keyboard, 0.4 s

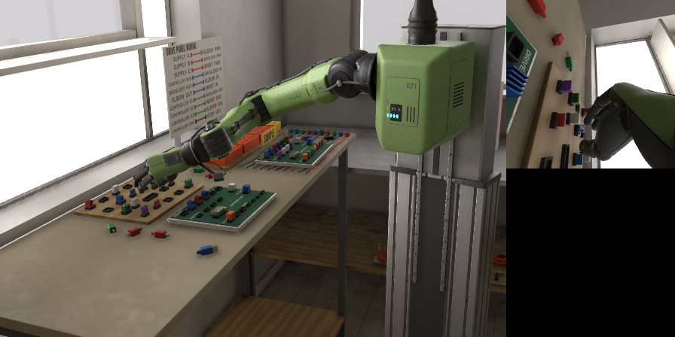R -292 484 1421, -57 66 49, -76 -20 -62, 24, tips 14 28 124, 23 66 125, 6 66 125, -10 40 66. Base. Camera 545, -1 30 95, 100 4 0

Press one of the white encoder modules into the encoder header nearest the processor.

> a36 r1 w30 k10 e21 l2
